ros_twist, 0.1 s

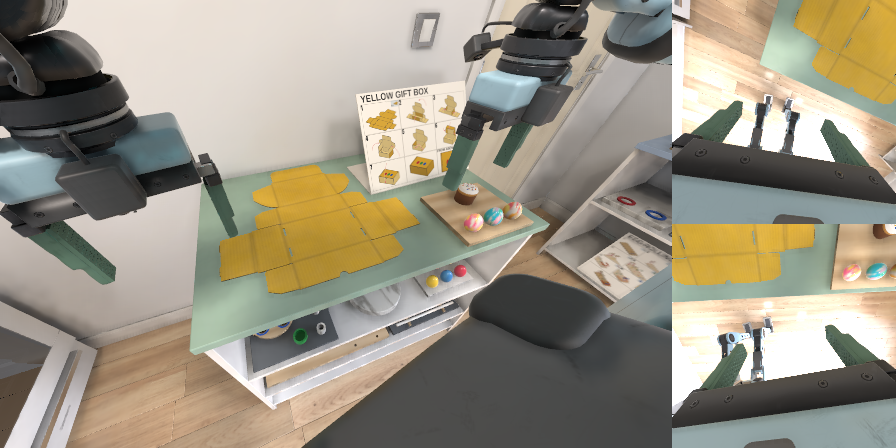R 350 -378 285, 0 0 -100, 0 -100 0, 110. L 432 25 273, 0 0 -100, 0 -100 0, 110. Base. Head -31 44. Camera 202 -42 461, 62 -37 -69, -52 -86 0

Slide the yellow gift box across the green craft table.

right_twist: {linear: {x: 0.000, y: 0.000, z: 0.000}, angular: {x: 0.00, y: 0.00, z: 0.00}}
right_gripper: {position: 0.110}
left_twist: {linear: {x: 0.000, y: 0.000, z: 0.000}, angular: {x: 0.00, y: 0.00, z: 0.00}}
left_gripper: {position: 0.110}
cmd_vel: {linear: {x: 0.069, y: -0.063}, angular: {z: -0.13}}
head: {pan: 0.00, tilt: 0.00}
